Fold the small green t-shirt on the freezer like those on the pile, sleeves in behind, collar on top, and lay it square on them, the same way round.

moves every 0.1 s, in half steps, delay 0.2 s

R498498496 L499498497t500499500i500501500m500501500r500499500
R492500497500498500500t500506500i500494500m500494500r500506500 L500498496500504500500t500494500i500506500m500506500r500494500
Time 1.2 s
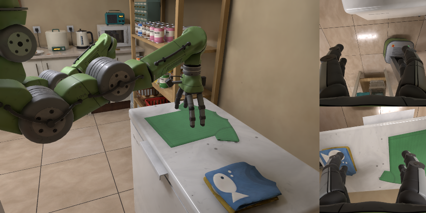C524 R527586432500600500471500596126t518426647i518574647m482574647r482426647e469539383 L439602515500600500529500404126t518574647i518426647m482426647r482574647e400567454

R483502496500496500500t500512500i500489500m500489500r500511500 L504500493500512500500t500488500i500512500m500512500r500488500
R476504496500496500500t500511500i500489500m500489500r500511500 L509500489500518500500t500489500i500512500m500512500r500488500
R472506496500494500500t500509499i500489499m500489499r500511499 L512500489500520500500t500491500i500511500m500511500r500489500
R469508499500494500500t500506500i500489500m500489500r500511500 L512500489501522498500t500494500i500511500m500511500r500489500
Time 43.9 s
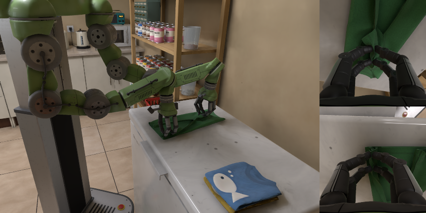C524 R511630472506599488456514589000t519490644i518506643m482508643r482492643e439584446 L558625514490599508426488567000t518509644i518493643m482492644r482507643e490583518

R499496497 L516468460494534494500
L521472456494534494500
L520478454493532496500
L521486452497524498500
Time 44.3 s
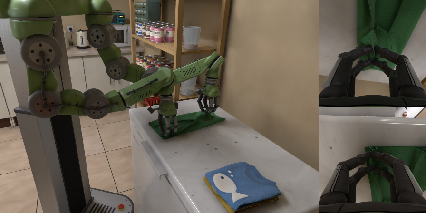C524 R511630472506599488456514589000t519490644i518506643m482508643r482492643e439583446 L562619507498600503445497584000t519509644i518493643m482492644r482507643e490580516

L521494452498518499500
R497496501 L518500457500514500500
L513502468501510498500
R497498501498500499500 L503500488499500497500
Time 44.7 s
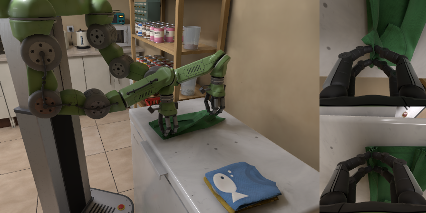C524 R511630471506599488456514589000t519490644i518506643m482508643r482492643e439583446 L567616496500600500463500593000t519509644i518493643m482492644r482507643e495577511

R496498502 L492502505498488499500
R494496506497500498500 L486504522498482499500
R493496507 L482506529500482500500
R493498507496500500500 L481506530500482500500
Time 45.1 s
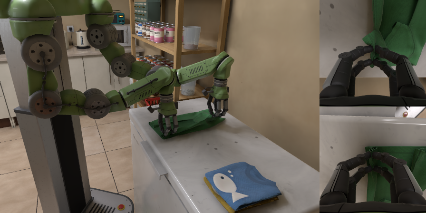C524 R511630472507599487456515589000t519490644i518506643m482508643r482492643e439583446 L569617493500600500463500593000t519509644i518493643m482492644r482507643e497576510

R495498508 L481508530500480500500
R496498507498500499500 L484510528503478502500
R494500506 L485512524505476503500
R494500506498500499500 L487512520507474504500
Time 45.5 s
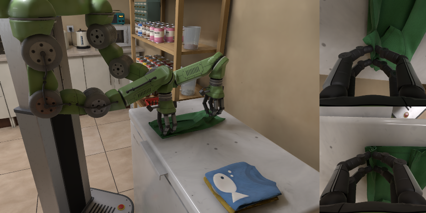C524 R510629474507598484456517588000t519490644i518506643m482508643r482492644e439583447 L565619499500600500450500587000t519509644i518493643m482492644r482507643e493580513

R494500506497500498500 L486516522506474506500
R493500507 L486518522506474506500
R493502507498500499500 L484520521507474504500
R494502506 L484522521507472504500
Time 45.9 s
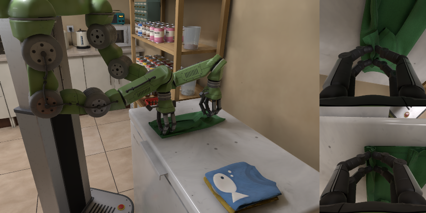C524 R509630475508598483456519588000t519490644i518506643m482508643r482492644e438583448 L563622505496600503435495576000t519509644i518493643m482492644r482507643e492582515

R494502506498500499500 L488522518505474503500
Rr500530482 L492512512503484502500
R497500501
hold
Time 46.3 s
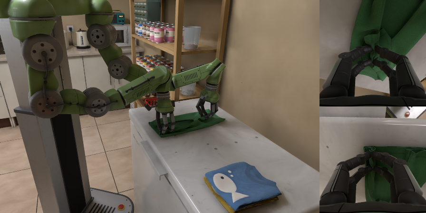C524 R508630477509598482457521588000t519490644i518506643m482508643r482492644e438583449 L560627509492599506421490561000t518509644i518493643m482492644r482507643e491585516

hold
Rm500470482
hold
Rt500522488
R498498499502500501500t500520489i500474484m500472483r500528482 Lt500481490i500526485m500528483r500473484
R498498499506500502500t500512494i500485492m500483491r500518491 L498498499502500504500t500489495i500516493m500518491r500483492
R498498499511500505500t500498500i500503501m500501500r500499500 L498496499504500505500t500503501i500497501m500499500r500502501
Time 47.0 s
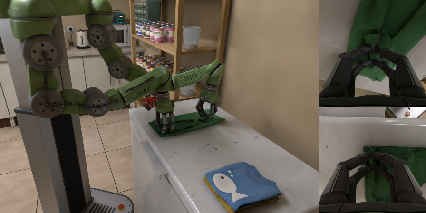C524 R508630477509598481456521588000t519490644i518506643m482508644r482492644e438583449 L560628510491599507420489559000t518509644i518493643m482492644r482507643e491585516

R496498500515500507500t500491502i500513503m500511502r500489502 L496496500506500506500t500510502i500488503m500490502r500512503
R496496502516502508500i500514504m500512503r500488503 L492494502506500506500t500510502i500487503m500489502r500513503
R495496504516500508500t500489502i500516503m500515502r500485502e508502495 L492494502505500508500t500511502i500485503m500486503r500516503e507476497
R496496502517500506500t500495501i500507501m500507501r500493501 L492494502505500508500t500504501i500494502m500494502r500506501
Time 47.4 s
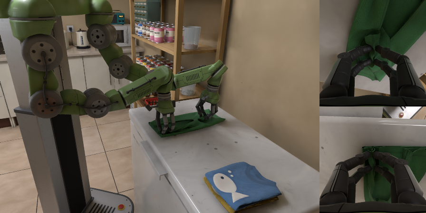C524 R508630477505599490456511589010t519485645i518512644m482512645r482488645e438584448 L560628510487599510420484558010t518514645i518488645m482488645r482512645e492583516

R496496502519500507500t500494500i500506500m500507500r500493500 L492494502504502505500t500506500i500493500m500493500r500507500
R494498501516500508500m500503500r500497500 L491496503504502505500t500503500i500496500m500497500r500503500
R495496504515500507500t500494500i500506500m500506500r500495500 L491496503506500506500t500506500i500494500m500494500r500506500
R495496504513500506500m500504500r500496500 L491494503506500506500i500495500
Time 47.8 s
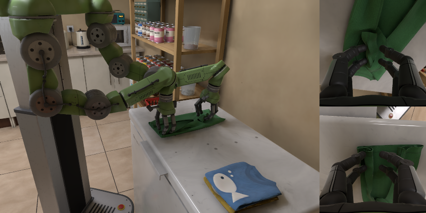C524 R507630479499600503456497590030t519477647i518523646m482523646r482477647e439584446 L558627511483598513422478558029t518523647i518478647m482477647r482523647e494578515

R494496506511500505500 L490496505
R493498507508500503500 L486496507
R491498511503500502500 L480496513
R490498515 L476496515
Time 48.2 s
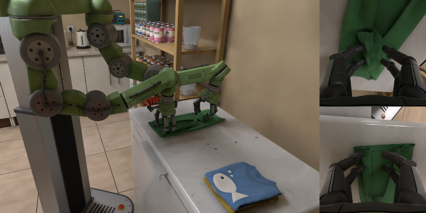C524 R507629480495599512456487589040t519472647i518528646m482528646r482472647e440585444 L557626512479597516423474558039t518528647i518472647m482473647r482528647e494576515

R489498517 L473498516
R489498517 L472498518
R489498517 L471498519
R489496517 L471498519
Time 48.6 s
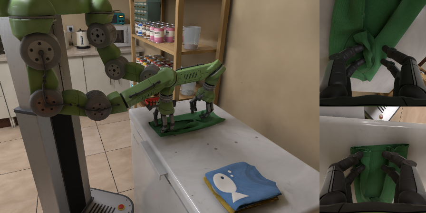C524 R505629484494599512456486589040t519472647i518528646m482528646r482472647e440585445 L552626516480597515423475558040t518528647i518472647m482473647r482528647e489577517

R489492517 L472496518
R490484515498500499500 L473488516500500500500
R491474511497500498500 L476478515498500496500
R493462507493500496500 L480468513494500494500
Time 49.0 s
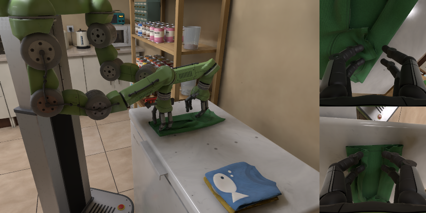C524 R503628488494599512456487589040t519472647i518528646m482528646r482472647e440585446 L546626520480597515423475558040t518528647i518472647m482473647r482528647e483577519

R494452506493500496500 L485454509493498493500
R496446502493500496500 L488448504494498491500
R497448501491500496500 L491448503495500492500
R497452501491500496500 L493454503496500495500
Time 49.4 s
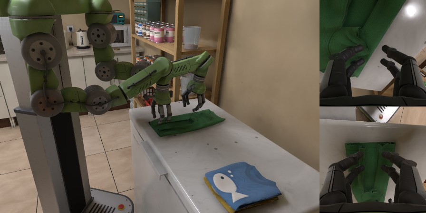C524 R502619489497600508456492589040t519472647i518528646m482528646r482472647e440581448 L543618523485598511421481558040t518528647i518472647m482473647r482528647e477573521

R498462499491500496500 L497464501498500496500
R497472498 L498478499
R497486498497500498500 L497488498498500499500
hold
